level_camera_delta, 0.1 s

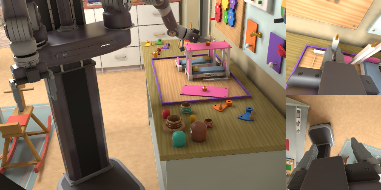R -356 413 826, 0 100 0, -84 0 -54, 94. L 339 533 1683, 90 42 9, 10 0 -99, 11. Base. Camera 667, -3 45 89, 100 7 0

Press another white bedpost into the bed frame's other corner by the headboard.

R500500500 L500501499500500500489 B500500500
